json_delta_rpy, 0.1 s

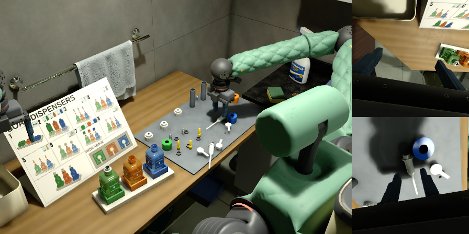R 621 -261 881, 0 -5 -100, -100 -10 0, 40. L 598 557 1137, 0 0 -100, 0 -100 0, 110. Camera -268 643 1776, 64 -48 -59, -60 -80 -1

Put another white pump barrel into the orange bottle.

{"right": {"position": {"x": 0.0, "y": 0.0, "z": -6.0}, "grip": 0.33}}
